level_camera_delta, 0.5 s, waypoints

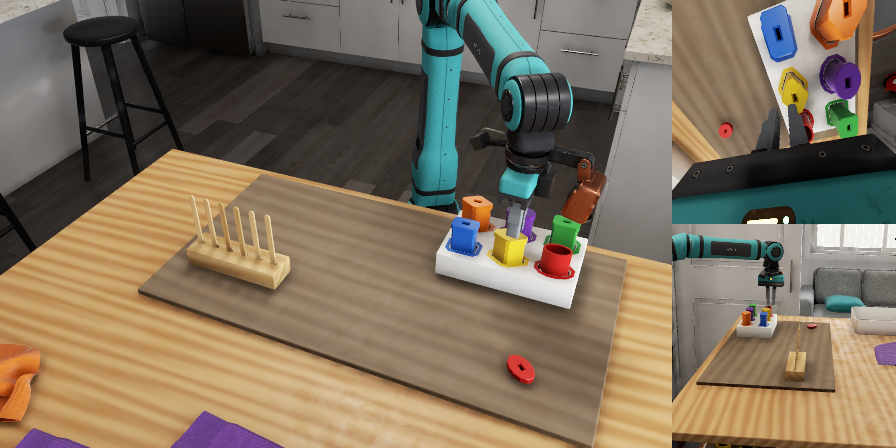R 276 636 852, 0 100 0, 50 0 87, 13. Camera 1652, -2 59 81, 100 4 0

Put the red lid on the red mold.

R483551336500565500537
